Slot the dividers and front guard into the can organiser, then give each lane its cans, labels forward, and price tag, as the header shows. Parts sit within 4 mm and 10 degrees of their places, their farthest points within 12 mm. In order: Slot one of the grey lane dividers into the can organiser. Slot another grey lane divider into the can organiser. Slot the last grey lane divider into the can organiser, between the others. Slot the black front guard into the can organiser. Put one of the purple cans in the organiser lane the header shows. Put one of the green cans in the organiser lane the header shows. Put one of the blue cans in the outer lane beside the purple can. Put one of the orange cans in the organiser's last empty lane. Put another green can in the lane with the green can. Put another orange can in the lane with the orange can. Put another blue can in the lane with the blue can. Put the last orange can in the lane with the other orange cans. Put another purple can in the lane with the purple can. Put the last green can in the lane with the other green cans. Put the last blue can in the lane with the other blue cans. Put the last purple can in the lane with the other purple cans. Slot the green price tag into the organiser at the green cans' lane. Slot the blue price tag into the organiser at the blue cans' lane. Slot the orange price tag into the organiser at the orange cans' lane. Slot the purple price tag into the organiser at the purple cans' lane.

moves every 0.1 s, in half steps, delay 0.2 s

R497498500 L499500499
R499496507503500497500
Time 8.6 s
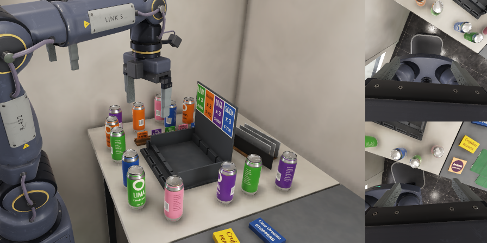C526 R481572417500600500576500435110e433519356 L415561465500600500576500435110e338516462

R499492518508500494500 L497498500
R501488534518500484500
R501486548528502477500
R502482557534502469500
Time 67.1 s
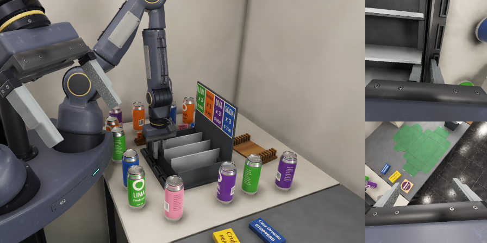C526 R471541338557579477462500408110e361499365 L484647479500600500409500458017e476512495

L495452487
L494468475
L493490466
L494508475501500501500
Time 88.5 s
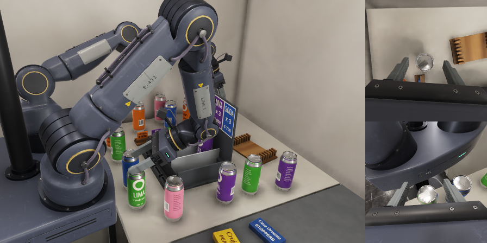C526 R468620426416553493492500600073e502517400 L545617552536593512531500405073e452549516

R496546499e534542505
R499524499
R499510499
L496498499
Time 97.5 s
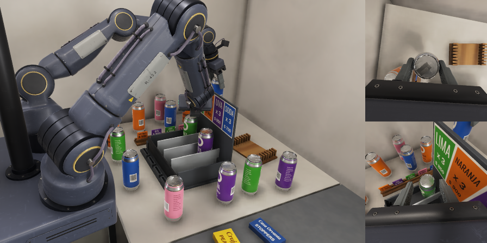C526 R513610502496561579600500505055e498516410 L540600550532593519552500415052e449538513

R512498379467500500500 L413444462500468500500
R518498379466500498500 L401464456500468500500
R525496380466500498500 L394486449500468500500
R533496383463500498500e455476496 L395498445500468500500
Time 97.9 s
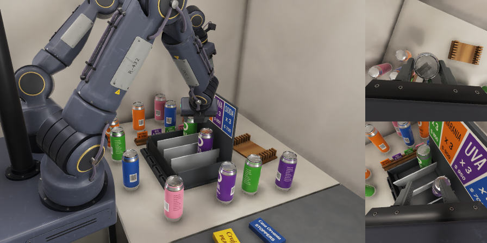C526 R516609478497576565600500505055e488506400 L525585544527593526569500428052e436520507

R542496383463500498500e463484504 L406504431499468501500
R548494385463500498500e475490506 L421504420499470501500
R552494387463500498500e486496509 L451502407499472501500
R556492388463500498500e496500513 L477498399500474500500e497484462
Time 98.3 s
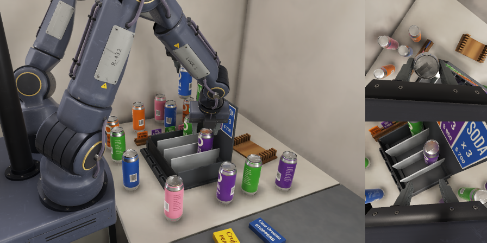C526 R523608454498589545600500504055e478500397 L505585532521593531584500445052e421506499

R560492392466500498500e505504518 L510496394501478501500
R563492395469500498500e513510521 L532494393500480500500
R566492395469498498500 L552490392500484500500
R565490399472498498500 L561488398500490500500
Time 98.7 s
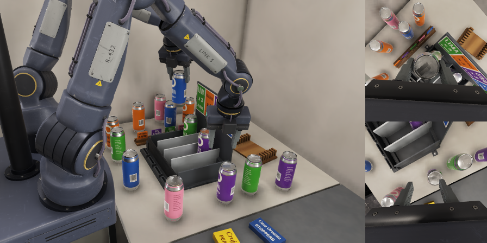C526 R534607432499597523600500504055e477500398 L502585512515593535592500460052e419502491

R562490408477500498500 L565488405
R558490418482500499500 L568488407
R545492438487500499500e529516513 L571490407
R529494461493500499500 L568494410
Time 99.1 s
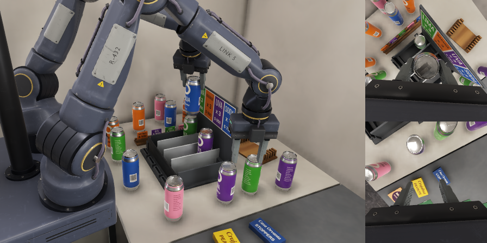C526 R548605412500600505600500505055e482503401 L515584491512593536594501467052e431505481

R512496481496500499500 L561506418
L549518433
R497498500 L529528461
L511532483
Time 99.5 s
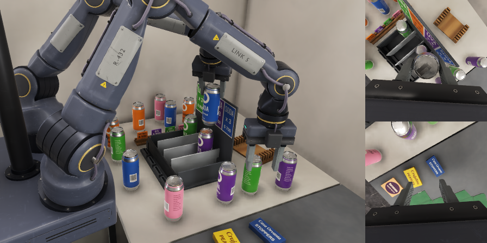C526 R553605404500600500600500505055e486505402 L529584473512593536594501466052e444514470

L499520499
L496506502
hold
hold
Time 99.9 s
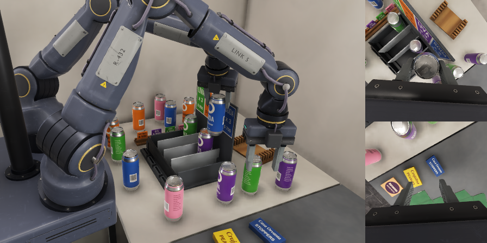C526 R553604404500600500600500505055e486505402 L531590469512593536594500466052e449518466

hold
hold
R497498503
L497498503
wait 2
L496496502
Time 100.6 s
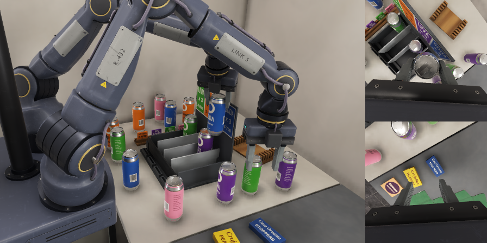C526 R554605405500600500600500505055e486505402 L532590469513593536594500466052e449518466

hold
L496502502
R496498502 L496516499
L496538499
L496562502
L497580503
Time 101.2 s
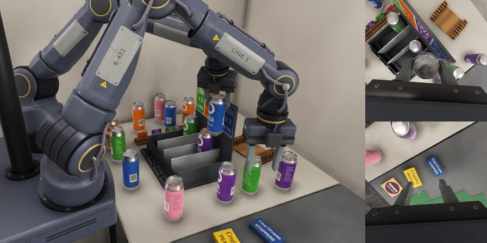C526 R553605405500600500600500505055e486505402 L531591470513593535594500466052e449518466

L499590501
L501588501e528536502
L506580503
L504568504
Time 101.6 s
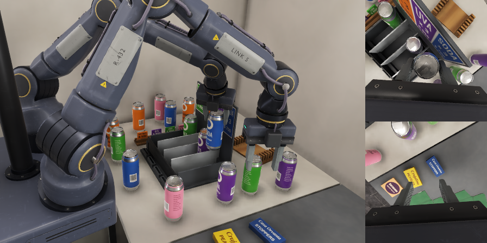C526 R553605405500600500600500505055e486505402 L532607470512593536594500466052e453523465

L504556504
L500546503
L499538501
L497530500
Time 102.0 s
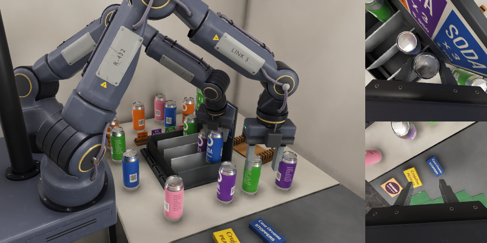C526 R553605405500600500600500505055e486505402 L533622470512593536594500466052e458530465

L496520499
L496510499
L497502500
hold
